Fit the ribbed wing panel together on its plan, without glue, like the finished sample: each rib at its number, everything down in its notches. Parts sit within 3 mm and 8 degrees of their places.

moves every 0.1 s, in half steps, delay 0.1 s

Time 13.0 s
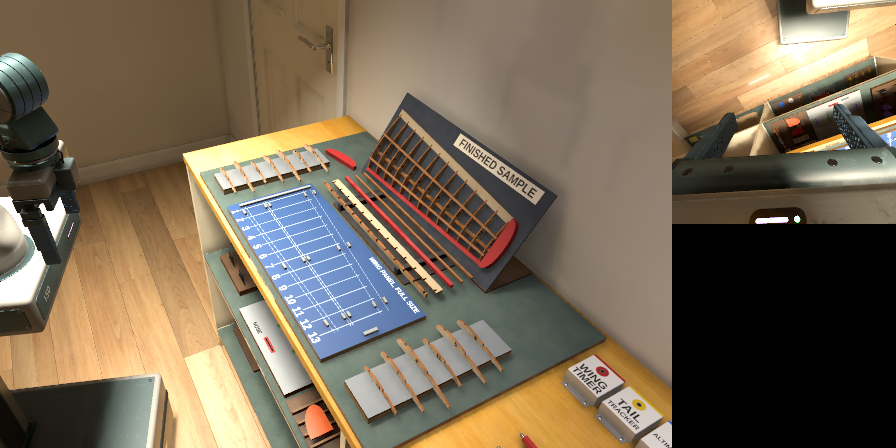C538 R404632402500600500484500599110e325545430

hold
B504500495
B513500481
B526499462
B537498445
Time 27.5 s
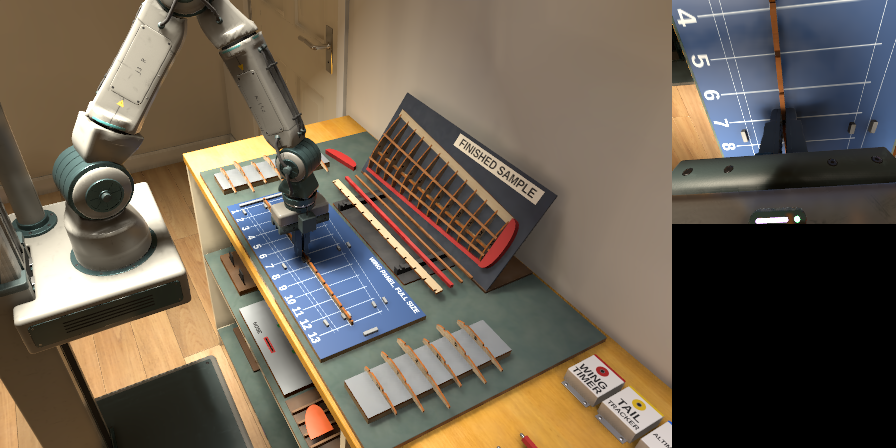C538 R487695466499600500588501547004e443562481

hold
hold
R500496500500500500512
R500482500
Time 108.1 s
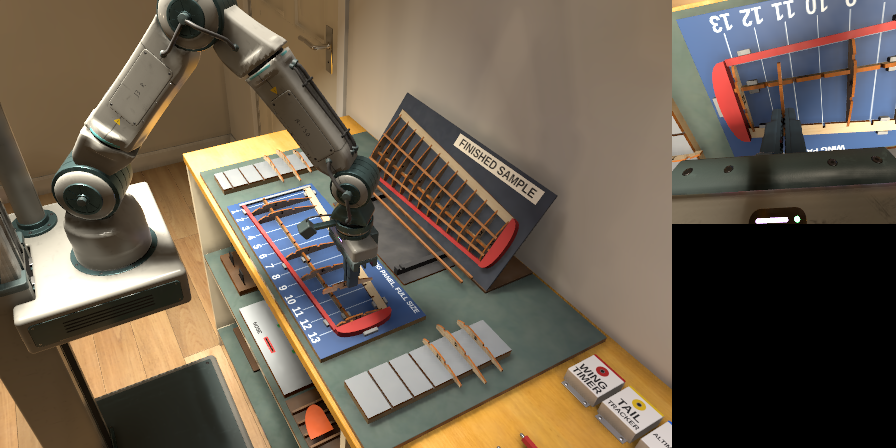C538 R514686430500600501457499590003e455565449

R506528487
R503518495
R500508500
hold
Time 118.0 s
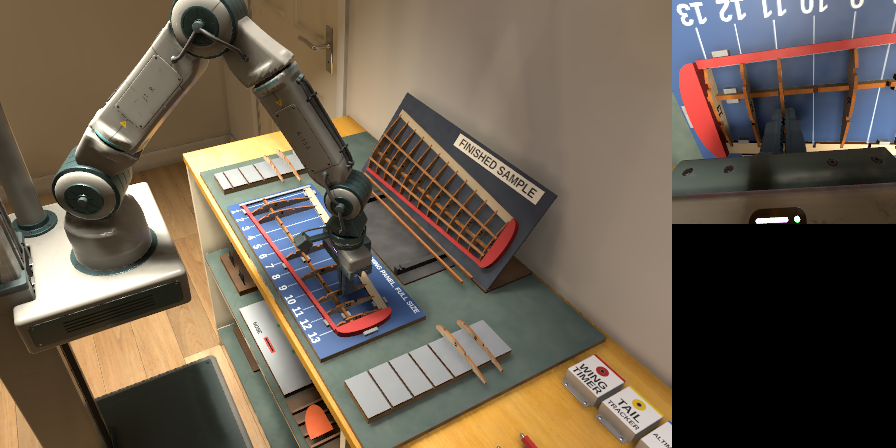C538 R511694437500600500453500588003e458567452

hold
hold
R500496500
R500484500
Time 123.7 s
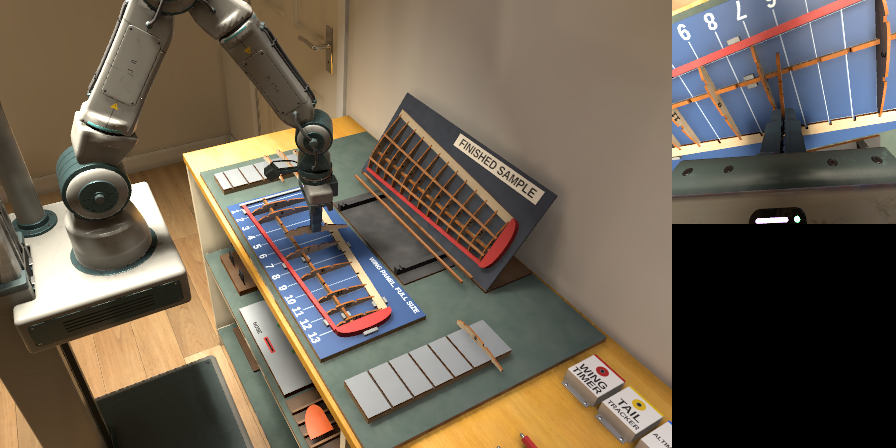C538 R491684477500600499466501594002e437556471

R460520543502476501500
R478530526502486501500
R490528512500494500500
R496518502
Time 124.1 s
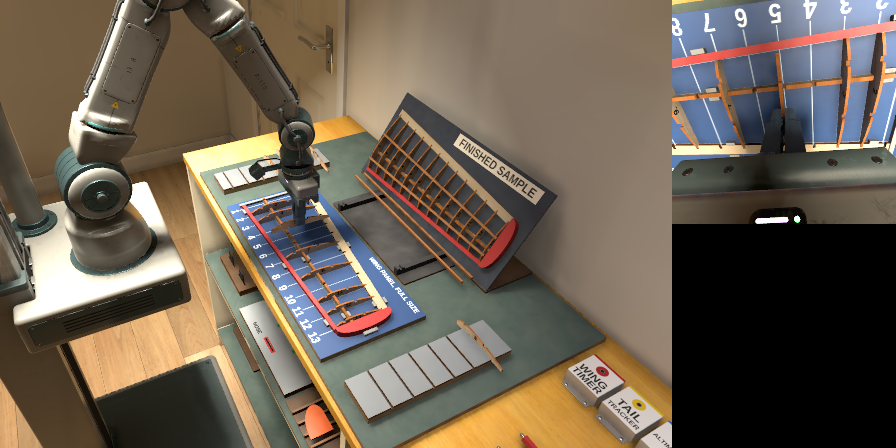C538 R485689484500600500455500589002e438557474

R500510500500500500500
hold
hold
hold
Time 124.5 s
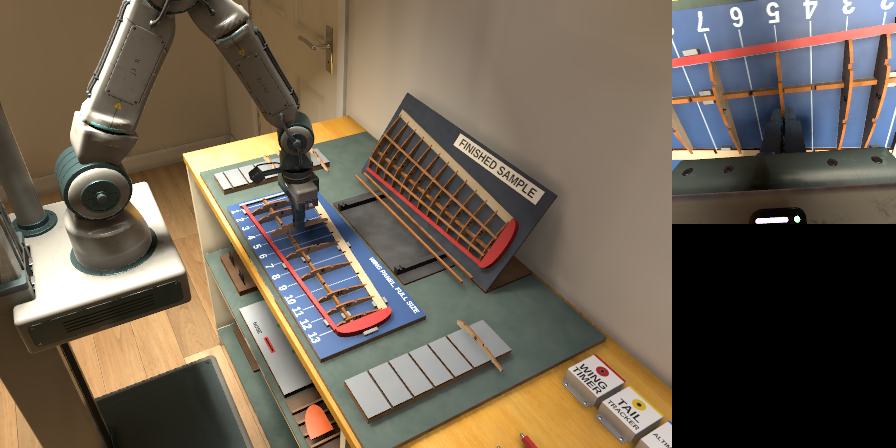C538 R485690484500600500455500589002e439557474

hold
R500504500
R500508500500502500500
R500512500
R500512500
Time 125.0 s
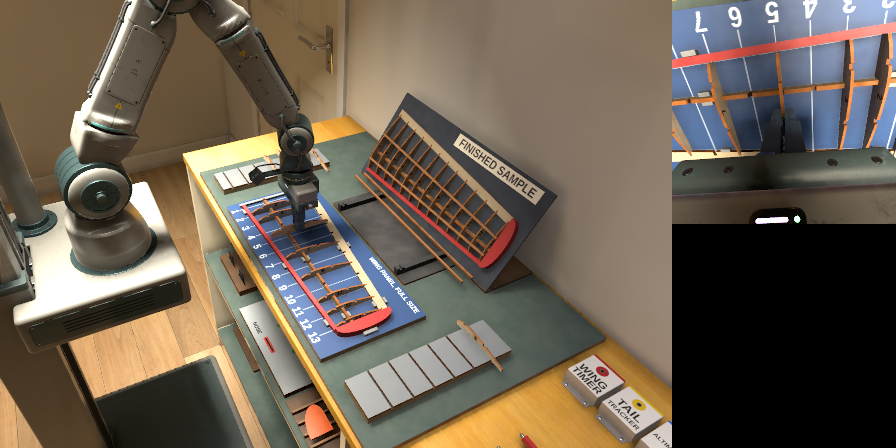C538 R485692484500600500455500589002e440558475

R498508499
R497504501500498500500
R497502501499496502500
R496502502499494502500
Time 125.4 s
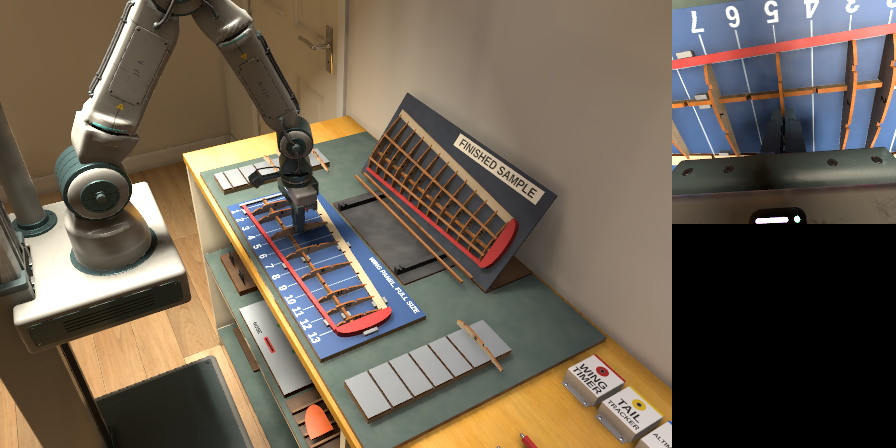C538 R485693484500600500454500589002e440558475

R496504502499494502500
R499508502499498502500
R500508500500502500500
hold
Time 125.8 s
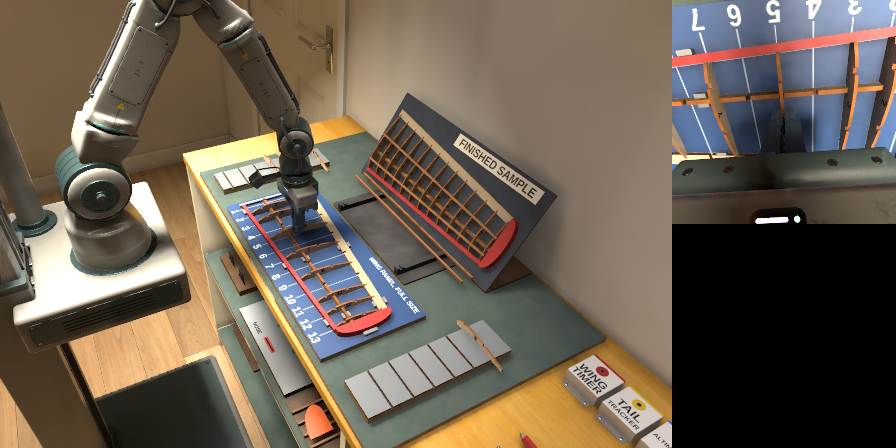C538 R485694484500600499453501588002e441559475

R500502500
hold
hold
R500500500
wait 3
R500500500500500500513
hold
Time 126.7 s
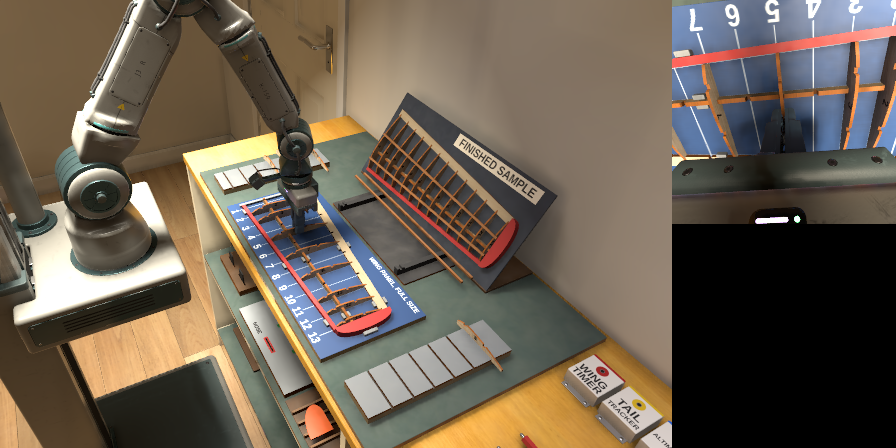C538 R485694484500600499454501589002e441559475

hold
hold
R500498500
R500486500
R499470502500502500500
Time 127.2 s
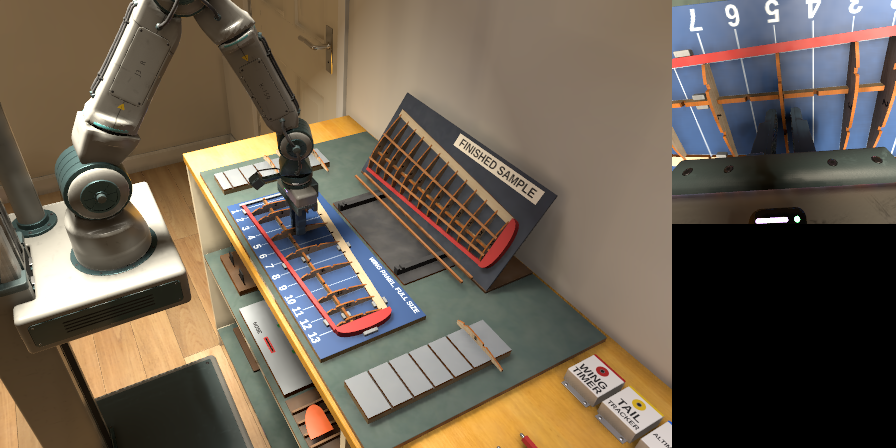C538 R485694484500600499454501589015e440558475

R495462511502508501500
R493464526500518500500
R484476554500534500500
R476490582500552500500
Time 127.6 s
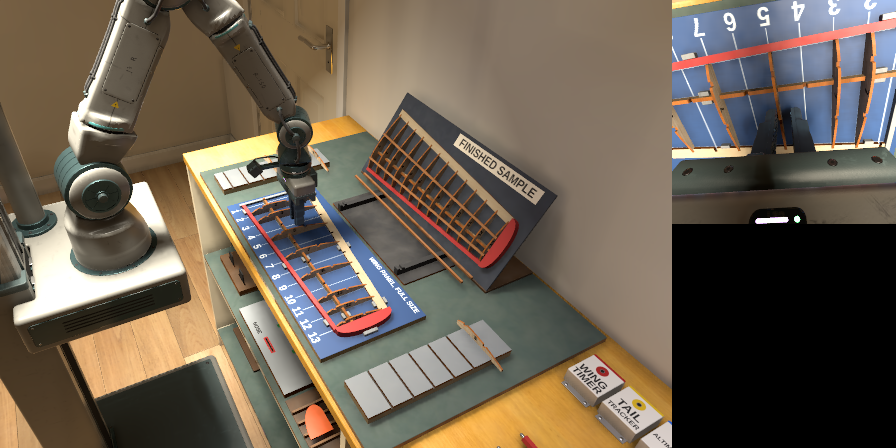C538 R484686487500600500462500593015e433555477

R471500600500566500500
R469502611500572500500
R467500614500574500500
R466500616501576498500
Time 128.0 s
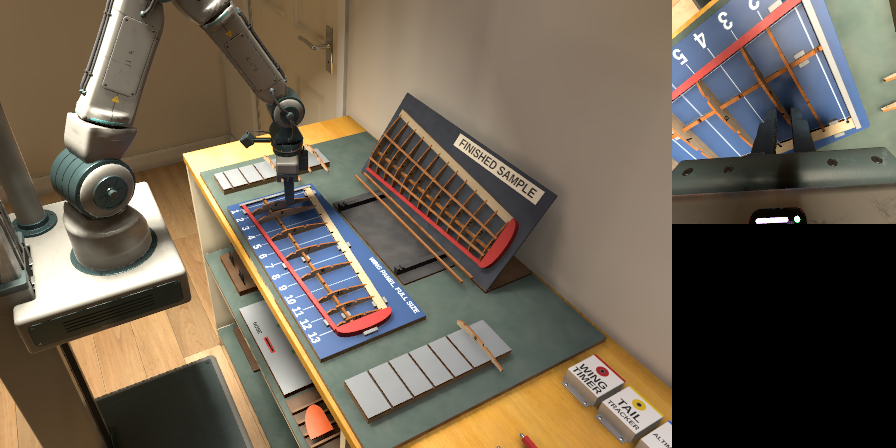C538 R477686509500600499509501600015e426558490

R465500613501576498500
R467500614503576499500
R468500613502574501500
R470500606500570500500
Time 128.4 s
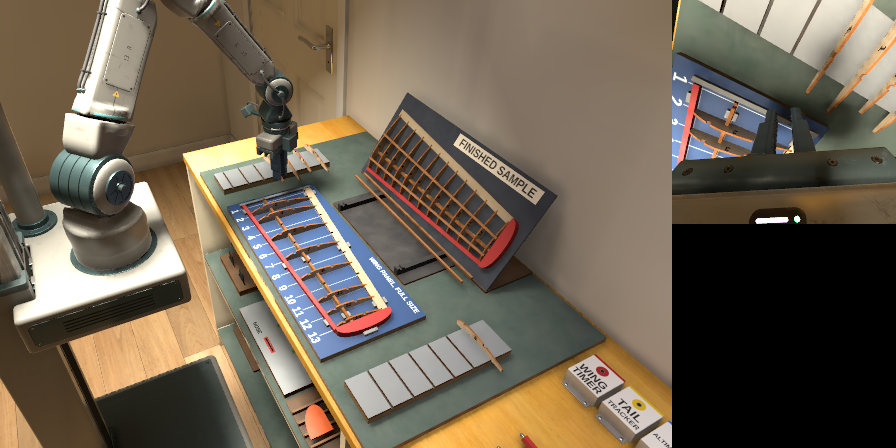C538 R469686532500600499560500580015e417563504

R472500591500560500500
R478500571500546500500
R486504543500530500500
R495508523501516498500
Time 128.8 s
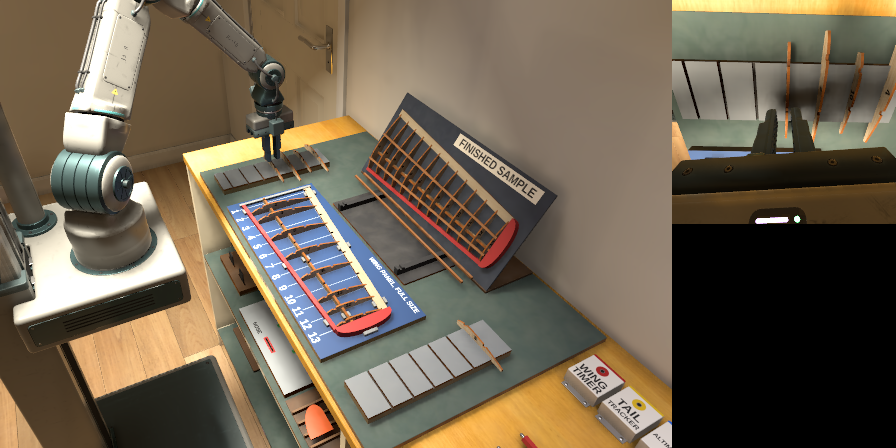C538 R464686550500600498586501551015e410569513

R497512508
R502514501502502501500
R501510498
hold
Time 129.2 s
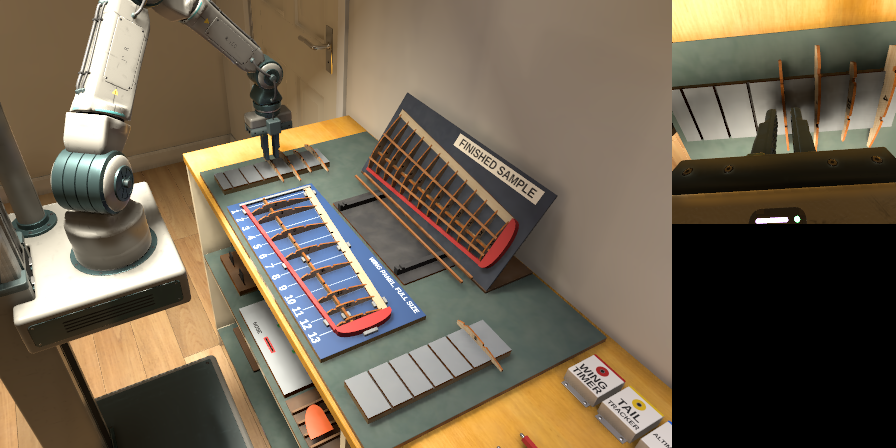C538 R463689552500600499589501547015e411570515

hold
hold
R504514493
R507526485498498499500
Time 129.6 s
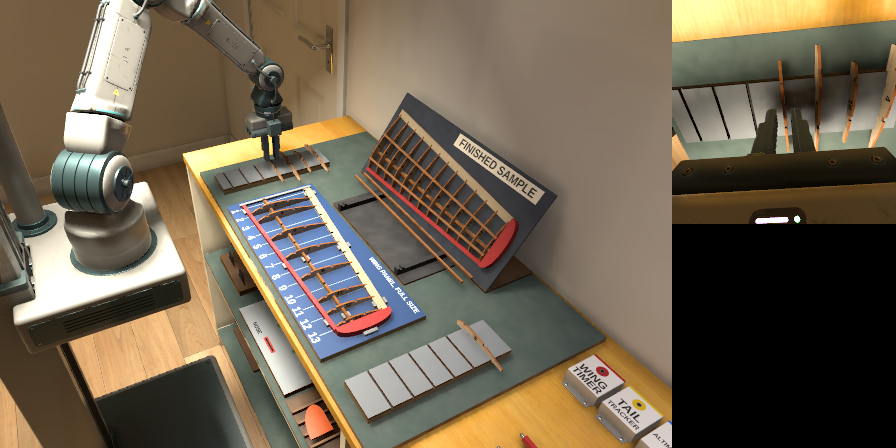C538 R463689552500600499588500547015e411570515

R506526487
R503518495
R500510500
R500506500500500500485
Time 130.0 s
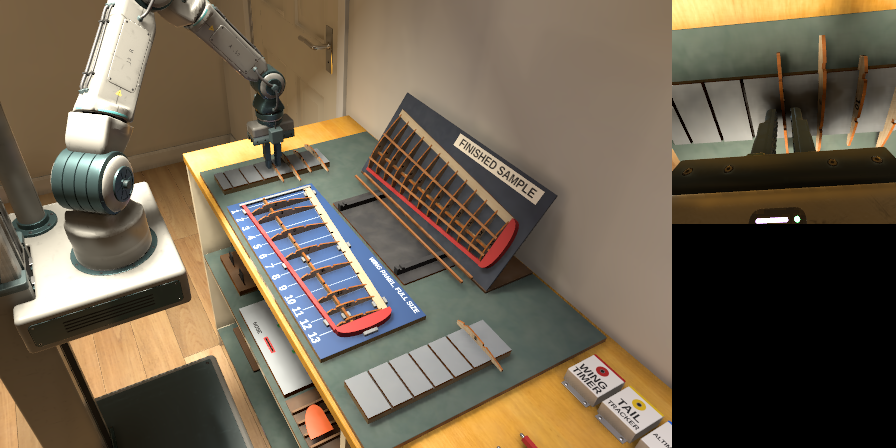C538 R464694550500600498588500547015e413572517

hold
R500500500
hold
R500498500
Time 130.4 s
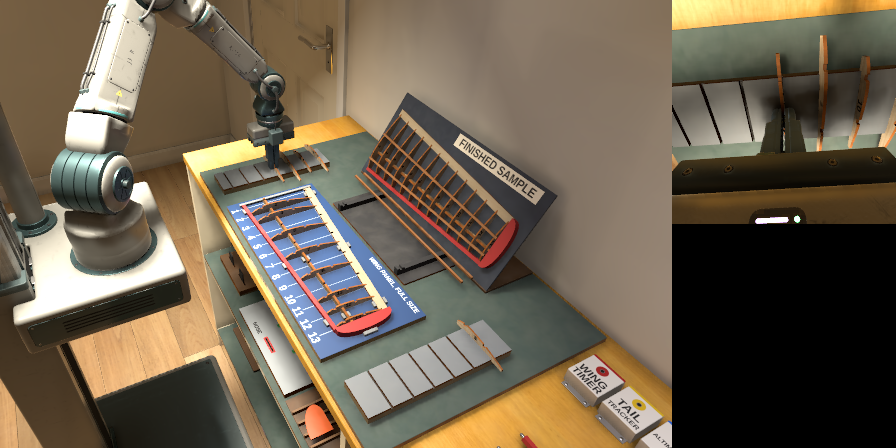C538 R464694550500600498588501547002e413572517

R500486500
R501470498
R504456486503492499500e486474477
R511450469500482500500e494466465
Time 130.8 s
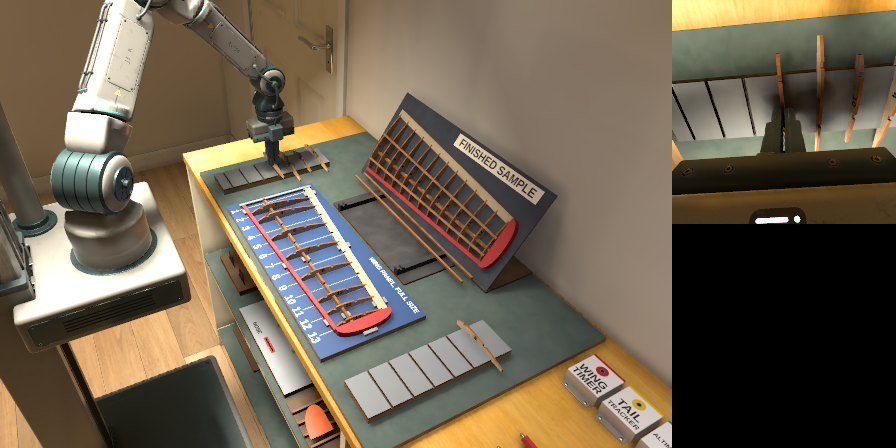C538 R465689549501600499587500549002e411569514

R519464441500466500500e514464452
R527484413500450500500e531466444
R534498391500436500500
R538500382500430500500
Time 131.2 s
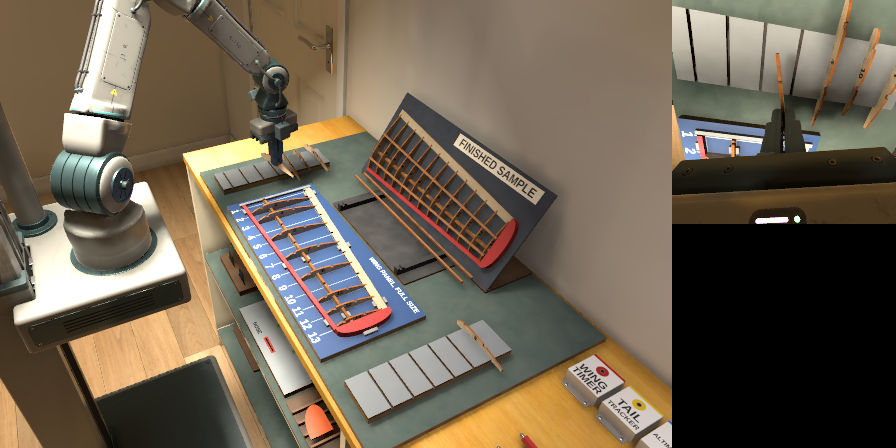C538 R470684533501600500566500575002e416562503

R540500378499428502500
R540500378499428502500
R539500377500428500500
R539500377500426500500
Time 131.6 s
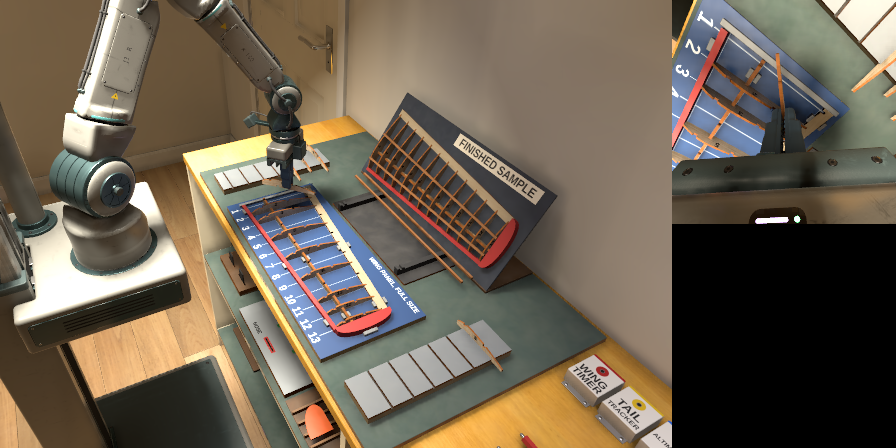C538 R479684507500600500519500598002e427557487

R537498379498426499500
R537500383497430501500
R532502399497440501500
R526506419500452500500
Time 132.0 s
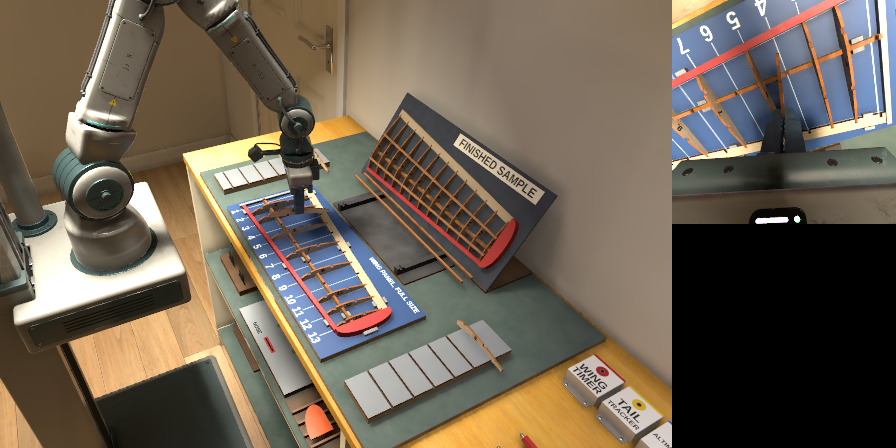C538 R487684484500600500470500595002e435555474

R517518447500468500500
R511530469500482500500
R506528487498492499500
R499520497
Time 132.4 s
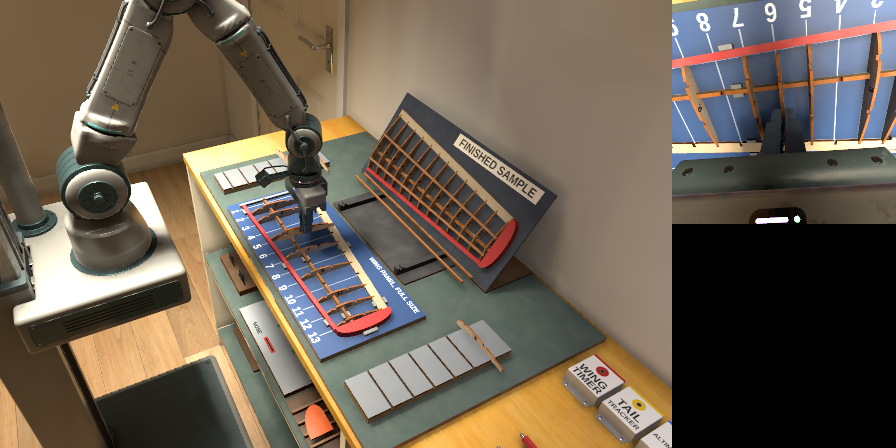C538 R490689476500600500455500589002e441557470

R497508501
R500504500500500500500
hold
R500500500
